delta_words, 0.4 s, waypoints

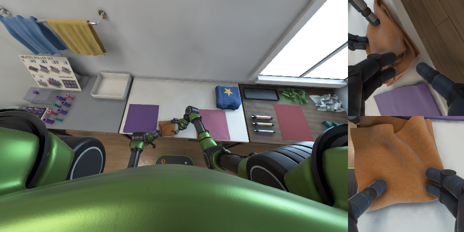R -10 917 311, -62 78 10, 0 -13 99, 53, tips 0 -36 145, 12 35 147, -12 35 146. L -127 912 241, 54 70 47, -52 72 -46, 27, tips 0 23 145, 12 -21 147, -12 -21 147. Base. Head 3 66. Camera 1730, 0 91 41, 100 0 0

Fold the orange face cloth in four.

R right 1 up 10 tipaway 0 close 14t500507500i500493500m500493500 L left 8 up 1 near 9 tipnear 1 tipleft 1 open 10t500505500i500495500m500494500 B500500500
